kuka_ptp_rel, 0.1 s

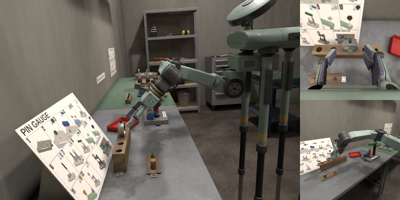R joints 1 110 -88 94 -115 90 89, 742 409 144, 71 6 -70, 9 -100 0, 76. Torso joints 606. Base. Camera 585 1281 446, 8 -97 -25, -100 -7 -7

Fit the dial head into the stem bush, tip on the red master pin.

PTP_REL {A1 -0.09, A2 -0.47, A3 -0.50, A4 -0.63, A5 -0.48, A6 -0.63, A7 -0.33}
